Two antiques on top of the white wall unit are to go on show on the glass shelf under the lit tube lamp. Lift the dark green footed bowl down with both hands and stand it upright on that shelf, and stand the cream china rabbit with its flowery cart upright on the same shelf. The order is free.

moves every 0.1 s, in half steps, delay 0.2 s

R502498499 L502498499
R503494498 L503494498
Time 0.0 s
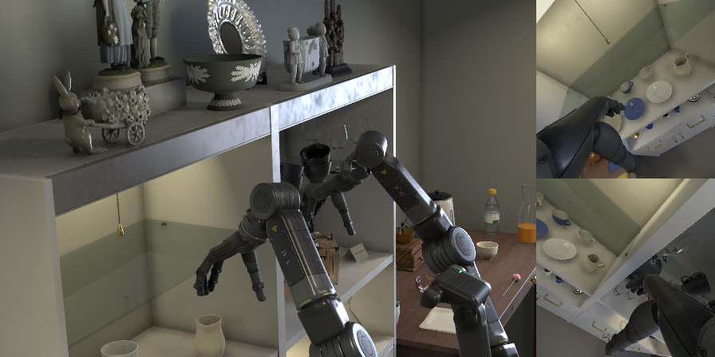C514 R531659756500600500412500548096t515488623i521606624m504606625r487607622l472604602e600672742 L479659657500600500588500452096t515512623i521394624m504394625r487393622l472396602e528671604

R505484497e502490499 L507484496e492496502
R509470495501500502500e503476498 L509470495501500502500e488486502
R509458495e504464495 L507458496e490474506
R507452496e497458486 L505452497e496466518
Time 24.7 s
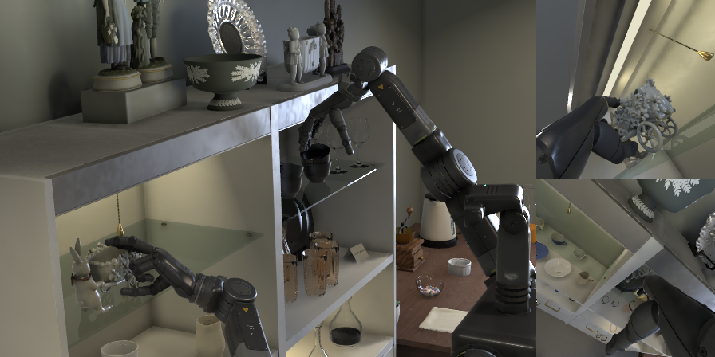C514 R531611755500600500412500548096t515488623i521606624m504606625r487607622l472604602e598623732 L426650656403525496525597493086t516479624i524382618m504374621r490460566l479461560e501690585

Li500495497
L513496500i500495497
L532494503
L557492503i501496497
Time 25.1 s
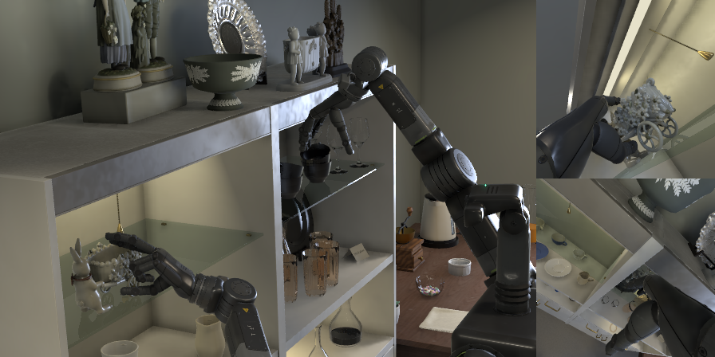C514 R531611755500600500412500548096t515488623i521606624m504606625r487607622l472604602e598623732 L426651656403525496525597493092t516478624i523377616m504364616r490460566l479461560e501690585

L578490503i501496497
L589488502i501496497e502492493
L593486503i500496497e500488500
L587484505i500496497e499488504
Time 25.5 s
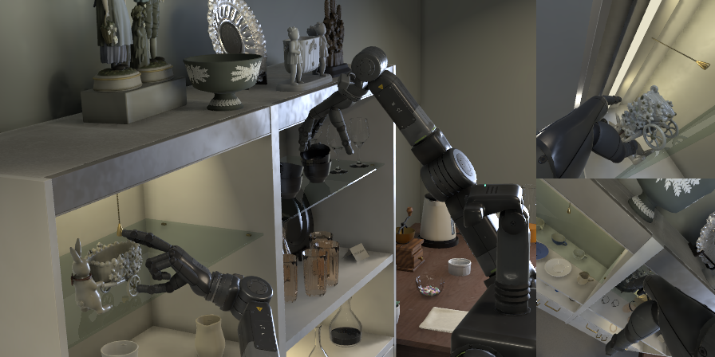C514 R531611755500600500412500548096t515488623i521606624m504606625r487607622l472604602e598623732 L436650657403525496525597493094t516478624i524374614m504364616r490460566l479461560e501691584

L575488506i500496497e499490509
L551490503
L525494501i500499499
hold
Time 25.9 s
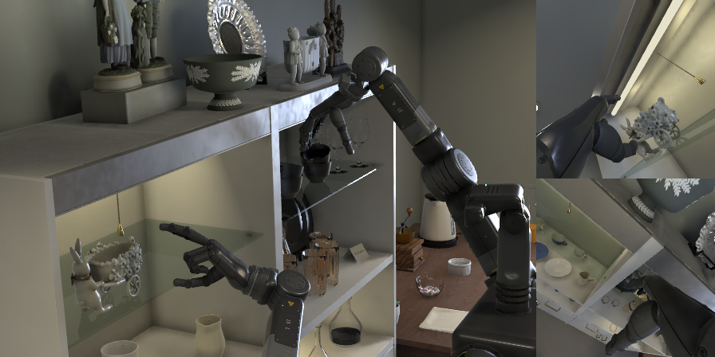C514 R531611755500600500412500548096t515488623i521606624m504606625r487607622l472604602e598623732 L453647658403525496525597493096t516478624i524370611m504364616r490460566l479461560e501688584

Li500501500
hold
hold
L504496501498500501500t514494500i500498498m500499499r500500501
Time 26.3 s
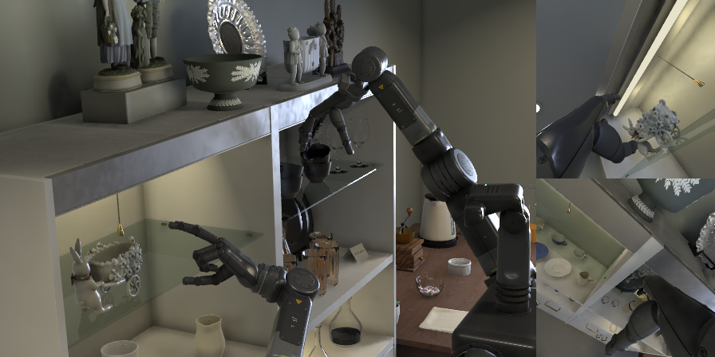C514 R531611755500600500412500548096t515488623i521606624m504606625r487607622l472604602e598623732 L456647658403525496525597493096t516478624i524369610m504364616r490460566l479461560e501688584

Lt540474492i501493494m500494496r500500517l500501506
L502498499t551454477i502492493m500488491r497473548l496492529
Lt537440461i502492493m500489491r493421546l487459543
Lt503439454i501494493m501490491r493402517l480423523
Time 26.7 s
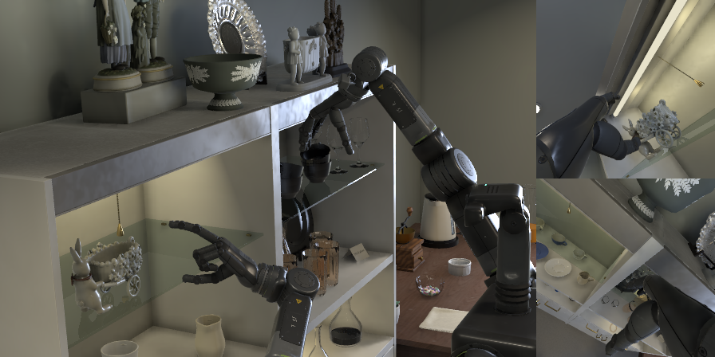C514 R531611755500600500412500548096t515488623i521606624m504606625r487607622l472604602e598623732 L456647658403525496525597492092t531472624i524367608m504362615r490461570l479461561e501688584

Lt488459469i501495494m501493493r496424488l481428500
Lt488480485l494458485
Lt493494496r500490491l501488491
R504496499501500502500t500502501i500498501m500497500r500497500l500498501 L504496501499500502500t497499500r500494494l502493493
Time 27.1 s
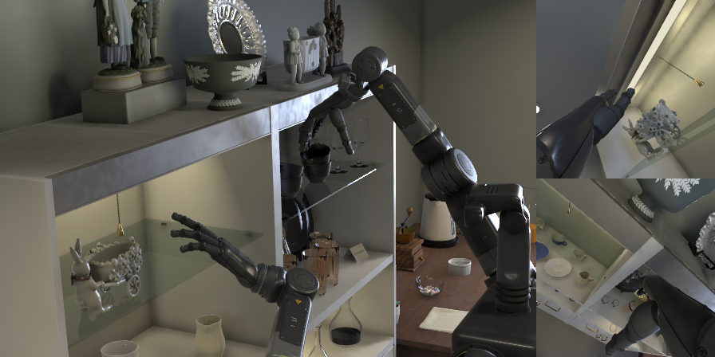C514 R531611755500600500412500548096t515488623i521606624m504606625r487607622l472604602e598623732 L456647658403525496525596492034t563402578i526359599m504348604r483368609l460393599e501688584

R500482494505498511500t500508501i500492501m500492500r500492500l500494503 L509490508490494509500t498499500l501495495
R498466488510496520500t500511501i500489501m500488500r500488500l500492504 L515480516479488519500l500496496
R499452482513494528500t500507500m500489500r500489500 L522470525468482526500
R497446476514494533500t500505500i500496500m500495500r500495500l501496502 L528460529460480533500
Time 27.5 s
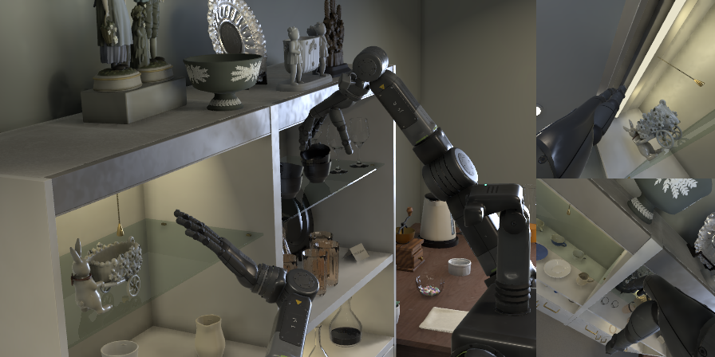C514 R530610755497600501412497547096t515491624i521602625m504603625r488603622l472602604e599623733 L456646658403522493523597490030t556396574i527357597m505346602r483356598l460378586e501688585

R494448473516492537500i500499500m500499500r500497500l501497502 L535452533456478534500t501500500e499464523
R492450473516490537500t500508501i500496500m500499500 L538448536457478536500e501458523
R490452474513490536500t500502500i500499500l500498501 L539442538457478536500e503456522
R488454474512490534500t500506500i500498500m500498500 L540438540455478537500t499500500e505456515
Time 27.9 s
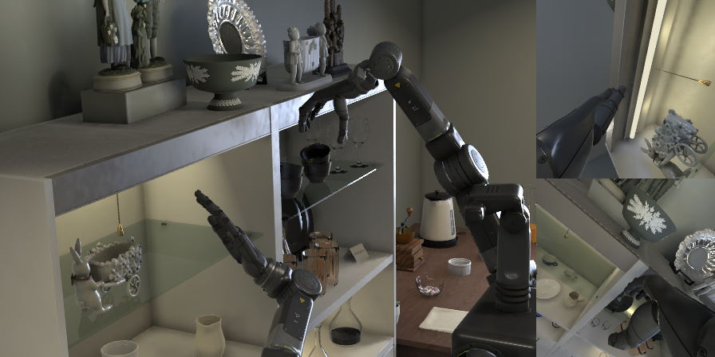C514 R528599751475596511413473542079t515499624i521594625m504594625r488593622l472596607e607623738 L461638663403496477505594466030t556396574i527357597m505346602r483355598l460377585e500683590

R487454477512490534500t500498500 L540434540455478537500e507454515
R485454479512492532500 L540430542454478535500e509454514
R486452481512492532500 L542426541455478537500e512450511
R485454484513492529500 L541426544457478536500t498499500e514446506
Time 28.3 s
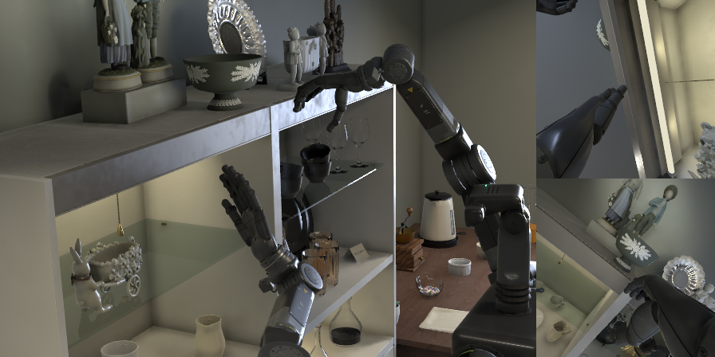C514 R524589746452586518420448532072t515504625i521592625m504592625r488592622l472593608e612624743 L469624671413463468489577438031t558397574i527357597m505346602r483355598l460377585e501673594

R483452486513494529500 L541422544457478536500t500500501e518440505
R484454488513496528500 L539420545455478537500t501500500e521440502
R483454491510498526500 L539420545455478537500t501500500e525442499
R483456493510500526500 L538422543455480537500e529440498
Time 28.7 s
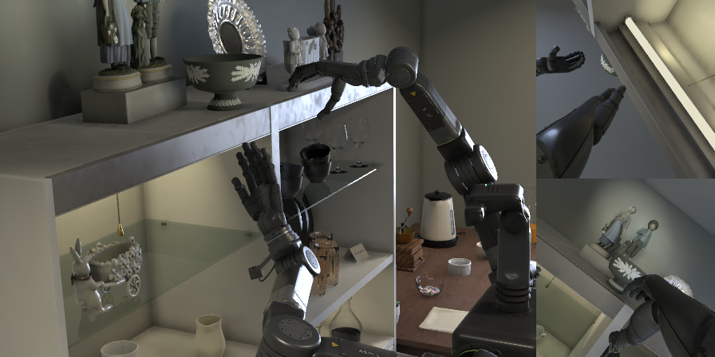C514 R519579743434571522432430522075t515501625i521591625m504592625r488592622l472593608e613624745 L478608681432432472485550415030t555396574i527357597m505346602r483355598l460377585e504662596

R485456492510500524500 L538422541455480537500t501500500e532438496
R487458491510500524500 L537424539457480536500e536438495
R488460493507500523500 L535428539457478536500
R488464493506500521500 L534430536455478537500t499500500
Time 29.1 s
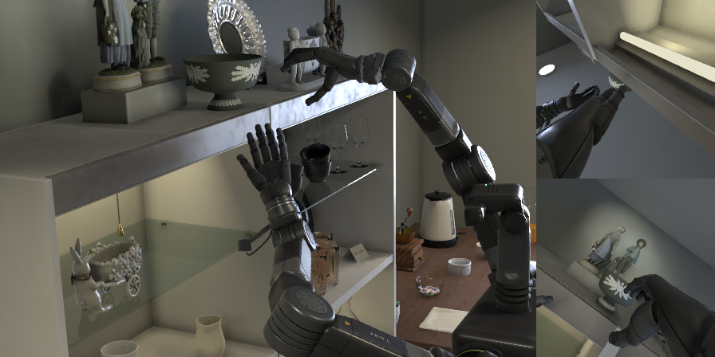C514 R515570742422556527446418516075t515501625i521591625m504592625r488592622l472593608e611624744 L487591691457410488491517402030t557396574i527357597m505346602r483355598l460377585e510649596

R489468493504502520500 L530436530456480534500
R491472492503502518500 L526444523461480531500t498499500
R493476492502500514500 L519458515468484525500
R496482493501500510500 L516468510476488518500t498499500
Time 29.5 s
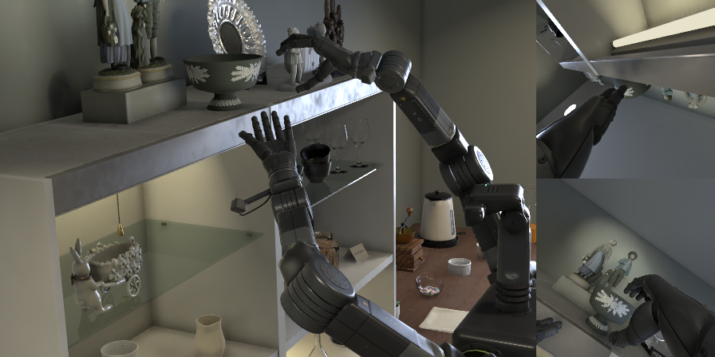C514 R512562741415543529459410512075t515501625i521591625m504592625r488592622l472593608e609624743 L494577700483402513507486401031t558397574i527357597m505346602r483355598l460377585e518638595

R499490496500500506500 L509482503486494509500
Lt501500500
Lt500500501
hold
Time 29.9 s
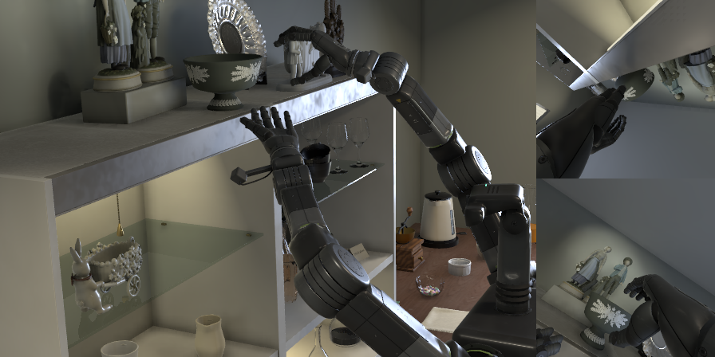C514 R510558740412536530466407511075t515501625i521591625m504592625r488592622l472593608e608624742 L498570703495404529519470406030t555396574i527357597m505346602r483355598l460377585e523632595

Lt499500500
hold
R505498496
R507496496 L503498497
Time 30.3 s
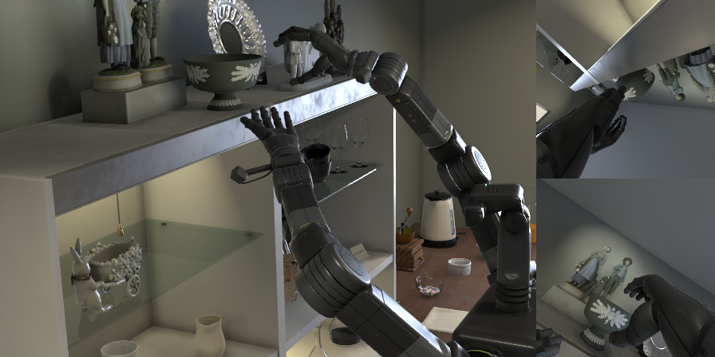C514 R510558740412536530466407511075t515501625i521591625m504592625r488592622l472593608e608624742 L498570703494405530519470407030t555396575i527357597m505346602r483355598l460377585e523632594

hold
hold
L501498498
hold
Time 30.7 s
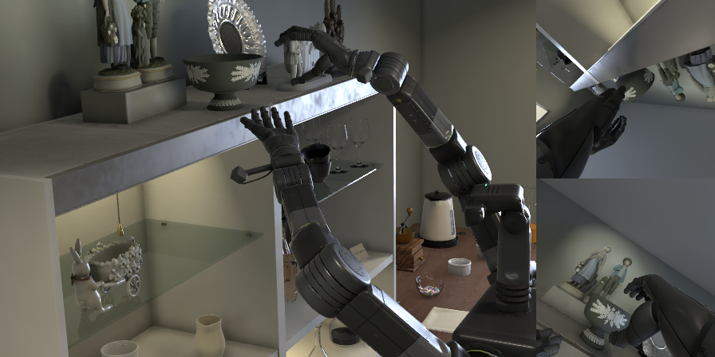C514 R510558740412536530466407512075t515501625i521591625m504592625r488592622l472593608e608624742 L498570703494405530519470407030t555396574i527357597m505346602r483355598l460377585e523632594

hold
R485498505t500503500i500496500m500496500r500496500l500496501 L503498497
R467500510501500502500t500509500i500495500m500495500r500495500
R452504513t500510500m500495500r500495500l500496501
R448504514501502502500t500503500i500495500m500495500r500495500l500495501
R448506516t500503500i500495500m500495500r500495500
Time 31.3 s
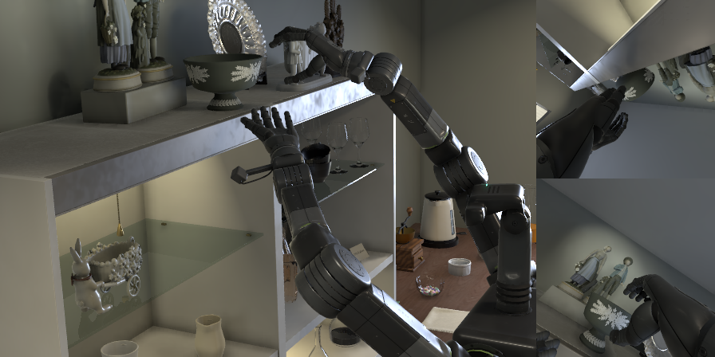C514 R506558742411535530466406511066t515506625i521587625m504588625r488588622l472589609e606624740 L498570703494405529519470407030t555396574i527357597m505346602r483355598l460377585e523632594

R450508515500500500500t500500499i500499500m500499500
R458516513499500496500t500506500i500499500m500499500
R466526511498502492500t500502500i500499500m500498500
R478526509497500490500t500503500i500497500m500498500
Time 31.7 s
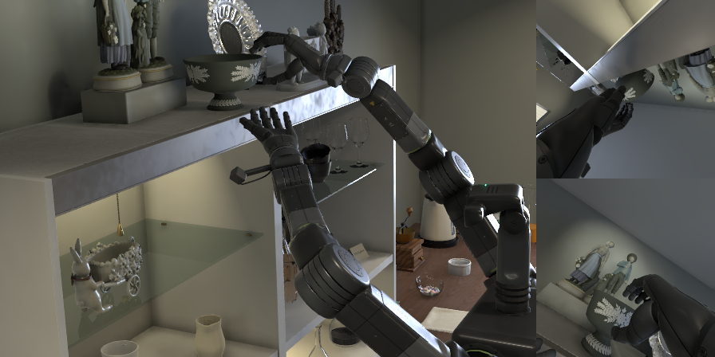C514 R494561745412536530466407512058t515510624i521584625m504584625r488583622l472585610e597626735 L497570703494405529519470407030t555396574i527357597m505346602r483355598l460377585e523632594

R485522507497500490500t500499500i500498500
R494512502
hold
R504498499l500501499
